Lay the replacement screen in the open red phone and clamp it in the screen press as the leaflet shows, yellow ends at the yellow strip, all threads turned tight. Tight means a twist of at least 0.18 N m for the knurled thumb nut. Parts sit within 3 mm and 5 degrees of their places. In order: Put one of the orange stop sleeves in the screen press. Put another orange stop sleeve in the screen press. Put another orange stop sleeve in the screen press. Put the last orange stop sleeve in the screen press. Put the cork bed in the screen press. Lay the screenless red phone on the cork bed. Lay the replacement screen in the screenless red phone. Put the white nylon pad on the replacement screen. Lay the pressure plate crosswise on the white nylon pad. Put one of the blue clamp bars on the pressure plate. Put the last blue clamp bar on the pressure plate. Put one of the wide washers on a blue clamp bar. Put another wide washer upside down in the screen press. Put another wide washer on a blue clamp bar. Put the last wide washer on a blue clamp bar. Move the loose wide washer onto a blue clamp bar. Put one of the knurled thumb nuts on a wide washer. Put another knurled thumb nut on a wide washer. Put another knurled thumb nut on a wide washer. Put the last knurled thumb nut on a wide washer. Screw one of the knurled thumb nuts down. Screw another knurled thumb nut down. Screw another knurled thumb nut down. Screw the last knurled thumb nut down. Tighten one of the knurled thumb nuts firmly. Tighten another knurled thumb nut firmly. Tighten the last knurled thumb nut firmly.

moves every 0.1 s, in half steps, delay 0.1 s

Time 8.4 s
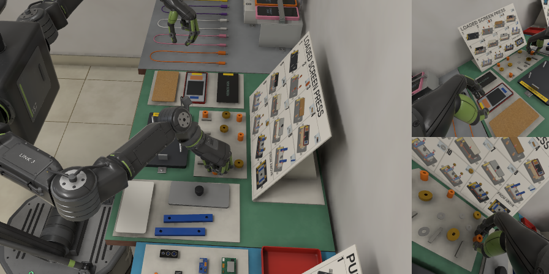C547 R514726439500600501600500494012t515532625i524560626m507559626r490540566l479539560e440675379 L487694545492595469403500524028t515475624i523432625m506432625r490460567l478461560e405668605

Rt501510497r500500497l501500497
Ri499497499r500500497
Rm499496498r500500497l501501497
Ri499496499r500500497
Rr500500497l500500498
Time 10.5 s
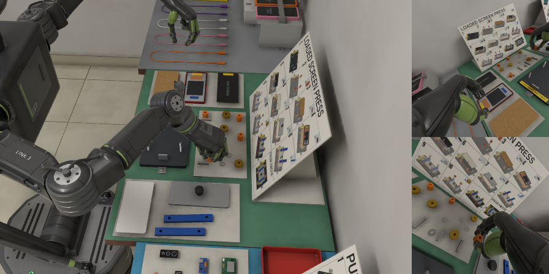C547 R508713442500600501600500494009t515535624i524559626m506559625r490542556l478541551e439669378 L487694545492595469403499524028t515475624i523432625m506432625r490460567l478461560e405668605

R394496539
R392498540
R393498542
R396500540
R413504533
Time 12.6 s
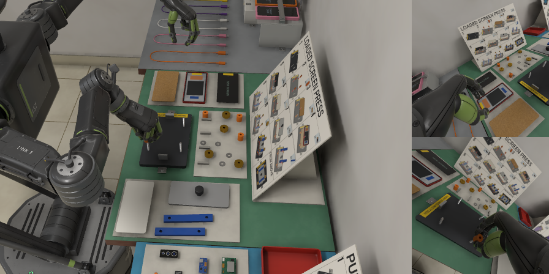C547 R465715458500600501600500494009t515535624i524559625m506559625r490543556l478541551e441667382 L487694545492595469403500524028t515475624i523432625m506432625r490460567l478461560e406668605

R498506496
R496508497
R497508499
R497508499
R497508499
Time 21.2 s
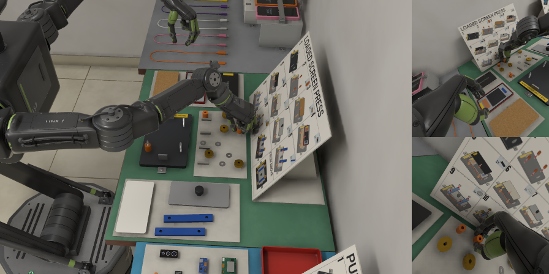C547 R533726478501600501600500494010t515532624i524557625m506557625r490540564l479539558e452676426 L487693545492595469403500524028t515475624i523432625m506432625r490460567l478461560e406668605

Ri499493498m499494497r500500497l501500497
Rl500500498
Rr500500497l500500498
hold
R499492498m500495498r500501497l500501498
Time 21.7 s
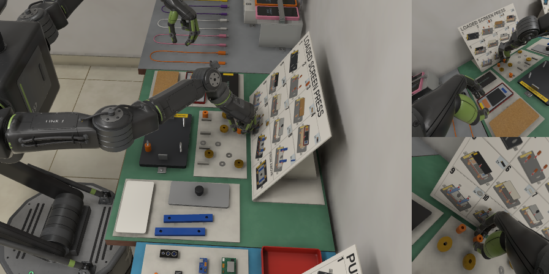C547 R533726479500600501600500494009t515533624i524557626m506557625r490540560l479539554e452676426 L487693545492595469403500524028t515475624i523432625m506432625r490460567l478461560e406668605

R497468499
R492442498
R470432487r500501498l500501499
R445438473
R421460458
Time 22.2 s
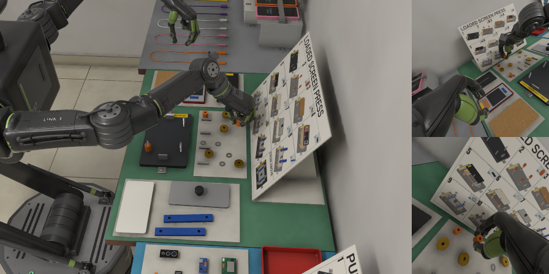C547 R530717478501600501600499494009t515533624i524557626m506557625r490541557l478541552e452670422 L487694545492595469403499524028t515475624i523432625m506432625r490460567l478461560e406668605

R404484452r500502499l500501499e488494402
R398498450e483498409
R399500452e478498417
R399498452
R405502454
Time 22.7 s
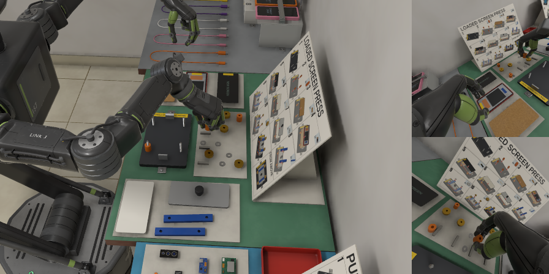C547 R506711466502600501600498494009t515533624i524557626m506557625r490543555l478542551e448666396 L487693544492595469403500524028t515475624i523432625m506432625r490460567l478461560e406668605

R423508462
R445512473
R472510486
R491504496
hold
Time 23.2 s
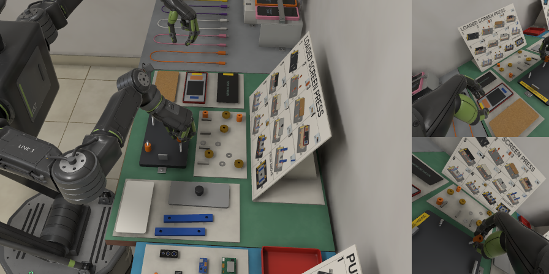C547 R488714457501600501600499494009t515533624i524557626m506557625r490543555l478542551e442667383 L487693544492595469403500524028t515475624i523432625m506432625r490460567l478461560e406668605

hold
hold
R498498496
R500500496
R500502496
R500502496
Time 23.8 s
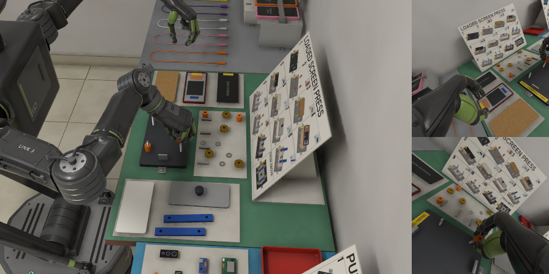C547 R489714457500600501600500494009t515533624i524557626m506557625r490543555l478542551e442667383 L487693545492595469403500524028t515475624i523432625m506432625r490460567l478461560e406668605

hold
R499502498
hold
R497504499
R497504499
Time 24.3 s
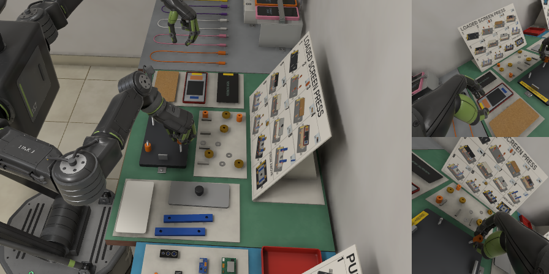C547 R489715457500600501600500494009t515533624i524557626m506557625r490543555l478542551e442668383 L487693545492595469403500524028t515475624i523432625m506432625r490460567l478461560e406668605

R497504499
R499506498
R498508496
R498508496
R497508499
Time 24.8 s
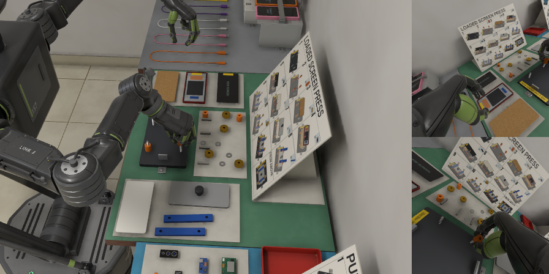C547 R489717457500600501600500494009t515533624i524557626m506557625r490543555l478542551e442669383 L487693545492595469403500524028t515475624i523432625m506432625r490460567l478461560e406668605

R497510499
R499510498
R499508498
R499508498
R497508499
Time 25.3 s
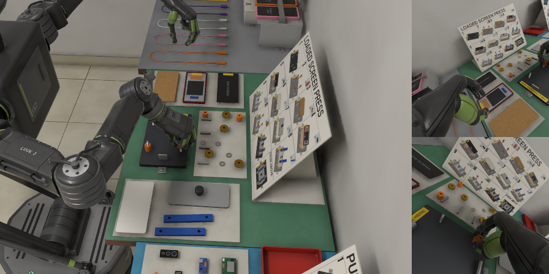C547 R489720457500600501600500494009t515533624i524557626m506557625r490543555l478542551e442670383 L487693545492595469403500524028t515475624i523432625m506432625r490460567l478461560e406668605

R497510499
R499510498
R499508498
R499508498
R497508499
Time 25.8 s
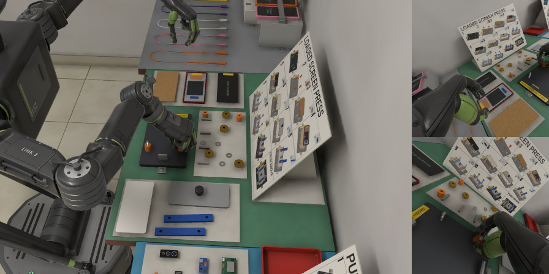C547 R489723457500600501600500494009t515533624i524557626m506557625r490543555l478542551e442672383 L487693545492595469403500524028t515475624i523432625m506432625r490460567l478461560e406668605

R497504499
hold
hold
Rt500505499i499497499m500498499 L516506475504492500500
Rt501500500i500499500m500499500 L539514450509484500500e553478476
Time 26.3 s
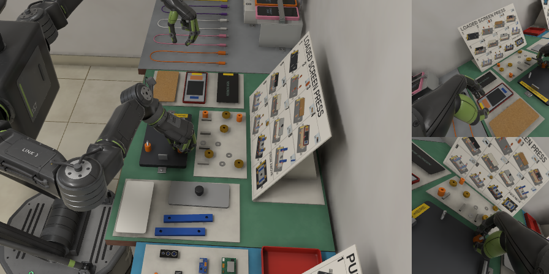C547 R489725457500600501600500494009t515533624i524557626m506557625r490543555l478542551e442673383 L487693544492595469403500524028t515475624i523432625m506432625r490460567l478461560e406668605

Rt500498500i500502500m500502500 L555522430513476502500e579472460
Rt500496500i500504500m500504500 L565526422514470501500
Rt500491500i501511500m500512500r500499502l500499501 L568530416516470500500
R499492498i500512500m500511500r500496504l501497503 L572528414516468500500
R498468496t500497500i500507500m500507500r500499505l500499504 L571528412516468500500
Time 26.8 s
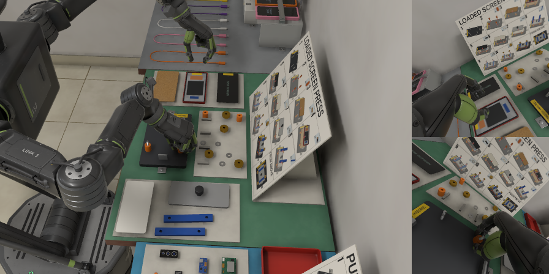C547 R489725457500600501600500494020t515528624i524562626m506562625r490543556l478542551e442673383 L503700527496598478400496502029t515475624i523432625m506432625r490460567l478461560e427662592

R496440493r500499503l501499503 L569530413517468498500
R491426471505498502500r500500506l501499506 L570528415517468498500e581486377
R488424443510494502500 L570528415516468500500e572494364
R485442413513492500500r500499504 L570530415516470500500e561504352
R482460394516490500500 L564536420513472500500
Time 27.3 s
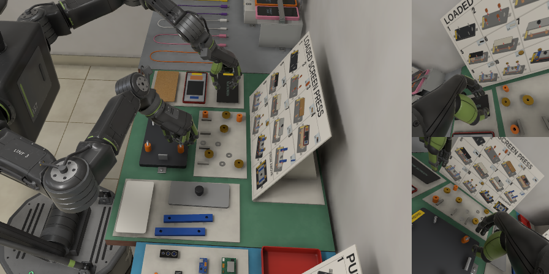C547 R488710451500600504600500496030t515525624i524569626m506569625r490541564l479539558e438666376 L524709504500600493404497472029t515475624i523432625m506432625r490460567l478461560e451659560

R479470389517490502500 L543542445511480499500
R480470391517490502500 L520546473506488499500
R480468395516490500500 L506530494
R481468397516490500500r500500501
R480470395516490500500 L499500503
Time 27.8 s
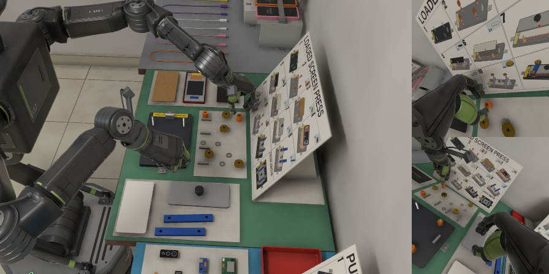C547 R483700421499598520600500505030t515525624i524569626m506569625r490540566l479539559e411669351 L534719491500600501410500457029t515475624i523432625m506432625r490460567l478461560e458664536

R483472396516492500500
R486476415513492502500
R488482436510494502500
R492488468504496500500
R496496493 L497498504
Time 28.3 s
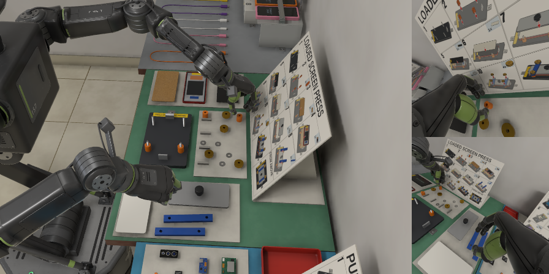C547 R478693395496594534599499513030t515525624i524569626m506569625r490540566l479539559e390672343 L534720491500600501410500457029t515475624i523432625m506432625r490460567l478461560e458665536

R499498503
hold
hold
hold
R497498504 L497498504
R497498506 L498498505
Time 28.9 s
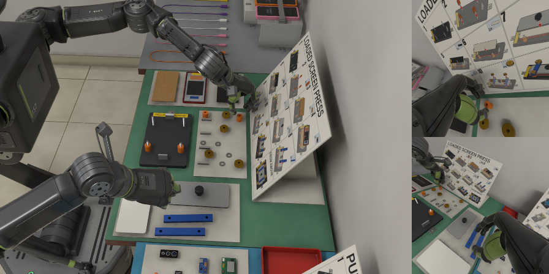C547 R478693395496594533599499514030t515525624i524569626m506569625r490540566l479539559e390672343 L534720491500600501410500457029t515475624i523432625m506432625r490460567l478461560e458665536

hold
hold
hold
L496516500
L494532501
L494534501
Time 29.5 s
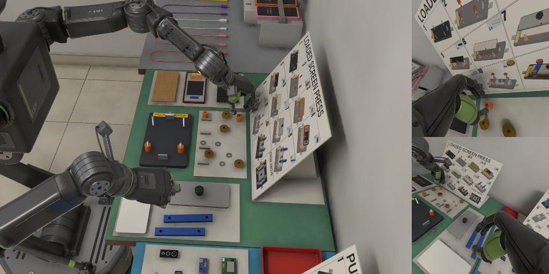C547 R478693395496594533599499514030t515525624i524569626m506569625r490540566l479539559e390672343 L534721491500600501410500457029t515475624i523432625m506432625r490460567l478461560e458665536

L496524502
L498514501
hold
hold
hold
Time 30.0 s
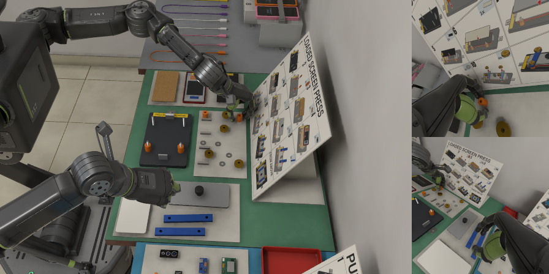C547 R478694395496594533599499514030t515525624i524569626m506569625r490540566l479539559e390672343 L533727491500600501410500457029t515475624i523432625m506432625r490460567l478461560e458669536

Lt500495500i500503500m500504500
hold
Lt500495500i500503500m500504500
Lt500495500i500503500m501504500
Lt500496500i500503500m501504500
Lt500496500i500504500m500504500
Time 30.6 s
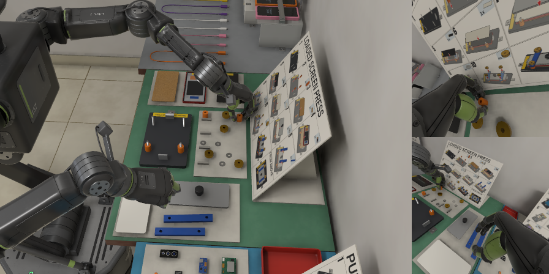C547 R478694395496594533599499514030t515525624i524569626m506569625r490540566l479539559e390672343 L533727491500600501410500457017t515469624i523436625m506437625r490460567l478461560e458669536

Lt500496500i500504500m500504500
Lt499500500i500504500m499500500
Li500504500m500499500
Lt500495499i500500499m500502499r500500499l501500499
Lt502489497i500501499m500505498r500500497l501500498
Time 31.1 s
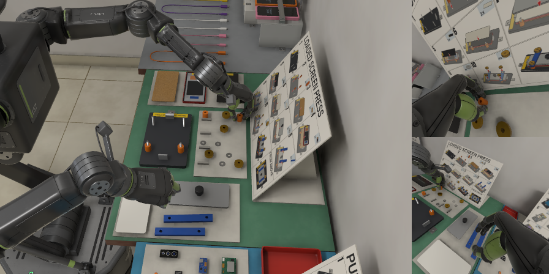C547 R478694395496594533599499514030t515525624i524569626m506569625r490540566l479539559e390672343 L534727491500600501410500457013t514468625i524441625m506439625r490460567l478461560e458669536

Lt502491498m500504499l501500497
Lt501492498m500504499r500500497
Li499504499m500505498r500500497l501500497
Lr500500497
Lt501492497r500500497l500500498
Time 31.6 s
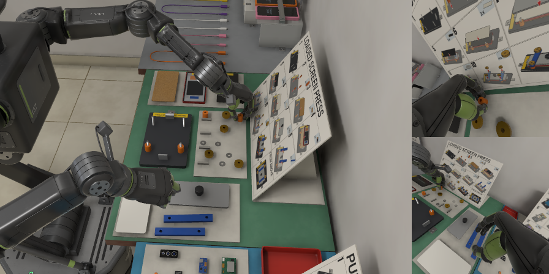C547 R478694395496594533599499514030t515525624i524569626m506569625r490540566l479539559e390672343 L533727491500600501410500457011t515465625i524439625m507439625r490460562l479461556e458669536

Lr500500497l500500498
L497480504t501491497l500500498
L496450502r500499497l500499498
L477432499l500499498e493458513
L443434494m499505498e490450528
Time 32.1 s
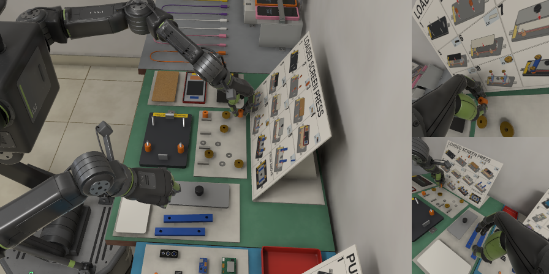C547 R478694395496594533599500514030t515525624i524569626m506569625r490540566l479539559e390672343 L533721491500600501410500457010t516465624i524440625m507439625r490460558l479460553e458666537

L412454493t501490497i499504499m499506498r500499499l500499499
L393480491t501489497l500499499
L385494489i499505499r499499499
L381498489i499506498r499499499l500499499e489480526
L381500489
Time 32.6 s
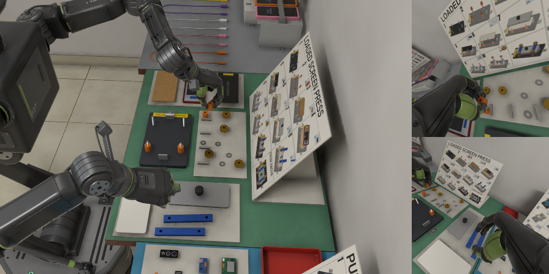C547 R478694395496594533599499514030t515525624i524569626m506569625r490540566l479539559e390672343 L503712488501600500410501457009t516464624i524439625m506441625r490458556l478459551e454656549

L381500489
L381500489
L384500487e499484489
L397504490e496466475
L421512492e496466475
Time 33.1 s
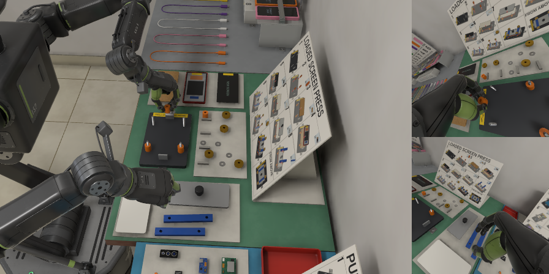C547 R478694395496594533599500514030t515525624i524569626m506569625r490540566l479539559e391672343 L475713484501600500410501457009t515464624i524440625m506441625r490458556l478458551e453653550

L450512495e498476479
L479506500
hold
R499498503
hold
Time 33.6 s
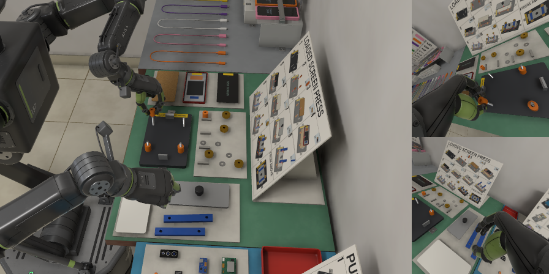C547 R478694395496594533599500514030t515525624i524569626m506569625r490540566l479539559e391672343 L466715484500600500410500457009t515464624i524440625m506441625r490458556l478458551e452648546

L496498500
hold
L497500499
L497502499
L498502501
L499504503
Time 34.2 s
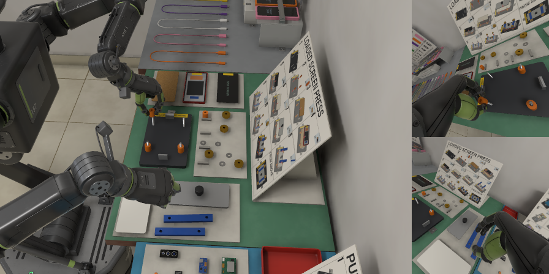C547 R478693395496594533599499514030t515525624i524569626m506569625r490540566l479539559e391672343 L466715483500600500410500457009t515464624i524440625m506441625r490458556l478458551e453648545

L499504503
L496504502
L496504502
L498506501t500491497r500499500
L498508501
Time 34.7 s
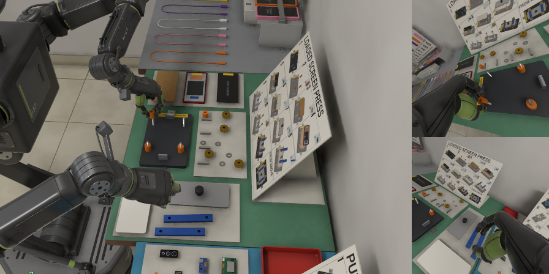C547 R478693395496594533599499514030t515525624i524569626m506569625r490540566l479539559e391672343 L466717483500600500410500457009t515464624i524440625m506441625r490458556l478458551e453649545

L499510503
L497510504
L496510502
L496508502
L496508502
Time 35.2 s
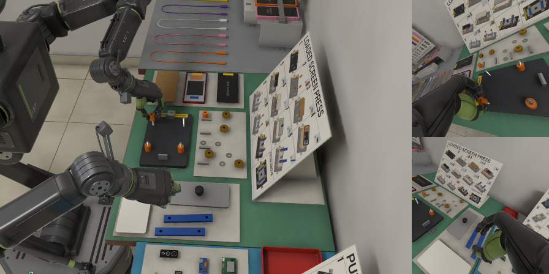C547 R478694395496594533599499514030t515525624i524569626m506569625r490540566l479539559e391672343 L466720483500600500410500457009t515464624i524440625m506441625r490457556l478458551e454651545

L496510502
L496510502
L496510502
L496510502
L496510502
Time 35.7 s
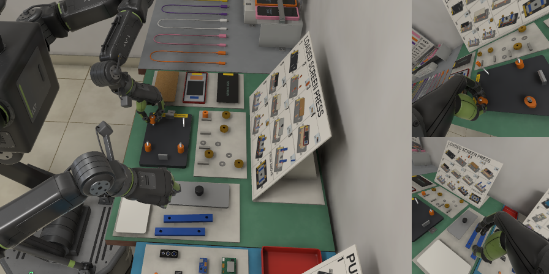C547 R478694395496594533599499514030t515525624i524569626m506569625r490540566l479539559e391672343 L466723483500600500410500457009t515464624i524440625m506441625r490457556l478458551e454653544

L496510502
L497506504
L497502504
hold
hold
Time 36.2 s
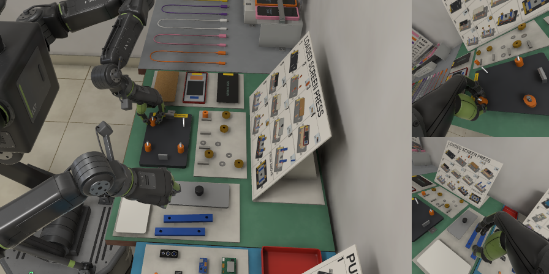C547 R478694395496594533599499514030t515525624i524569626m506569625r490540566l479539559e391672343 L466725483500600500410500457009t515464624i524440625m506441625r490457556l478458551e455654544

Rt500489500i500511500m500511500 Lt501496499i499503499m500503499
Rt500477500i500523500m500521500 Lt500501500i500501500m500501500
Rm500521500 Lt500502500i500498500m500498500
Lt500504500i500496500m500496500
L498498501t500509500i500491500m500491500r500501502l500501501
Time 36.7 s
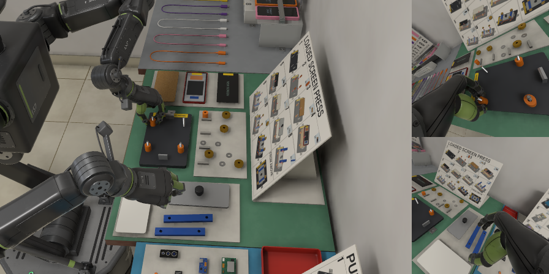C547 R478693395496594533599499514071t514504625i524590626m506590626r490540566l479539559e391672343 L466725483500600500410500457013t515466624i524438625m506439625r490457556l478458551e455654544

Li500491500m500492500r500503503l501503503
Li500496500r500502506l500501504
Li500501500m501499500r500501504l501501503
Li500502500r500500503l501501506
Lr500500502
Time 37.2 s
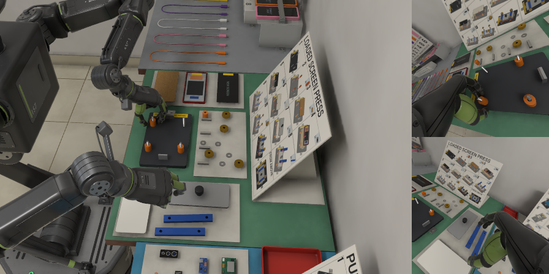C547 R478693395496594533599499514076t515502624i524592626m506592626r490540566l479539559e391672343 L466725483500600500410500457029t515475624i524431625m506431625r490460561l478460555e455654544

Lr500500502
Lr500500502
L498486501r500500502
L498464501r500500502
L503448505e487466509
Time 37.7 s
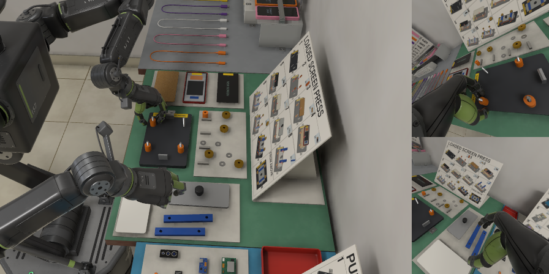C547 R478694395496594533599500514076t515502624i524592626m506592626r490540566l479539559e391672343 L466723483500600500410500457028t515475624i524431625m507431625r490460565l479461559e454653544

L513440507500502500500
L541452512500506500500
L578476522500512500500
L600494530500514500500
L606502532500514500500e493512538
